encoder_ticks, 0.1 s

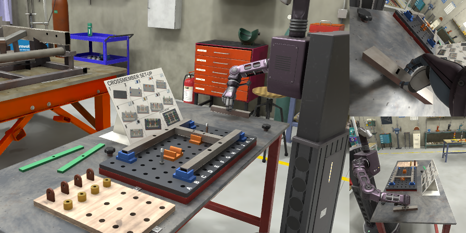R joints 69 43 -91 68 120 -71 -98, 485 -185 31, 0 0 -100, -36 93 0, 24, tips 13 21 104, 20 58 105, 6 58 105, -8 34 49, -18 34 44. Torso joints 695. Base. Camera -700 1339 588, 69 -65 -31, -68 -73 3
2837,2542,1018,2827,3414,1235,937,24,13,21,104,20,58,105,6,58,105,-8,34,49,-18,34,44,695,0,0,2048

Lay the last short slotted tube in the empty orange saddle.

2838,2542,1017,2828,3415,1234,938,9,15,40,98,19,49,103,5,47,101,-8,34,48,-18,34,43,695,0,0,2048
